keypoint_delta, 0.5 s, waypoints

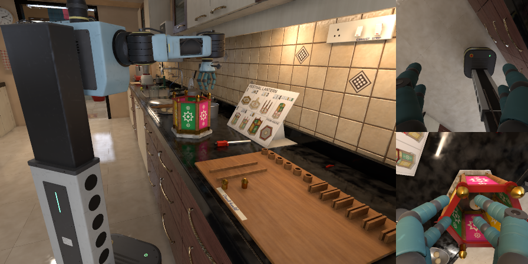R 50 149 1206, 0 100 0, -63 1 -77, 34, tips 19 -25 131, 19 25 131, -19 25 131, -19 -25 131. L -546 56 1222, 0 100 0, 95 0 -32, 112, tips 19 66 131, 19 -66 131, -19 -66 131, -19 66 131. Base. Camera 415, 0 32 95, 100 -1 0

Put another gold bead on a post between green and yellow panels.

R503501499497499496503499503t500501500i500501501m500500500r500500500 L503499498501500501501500501 B503515500
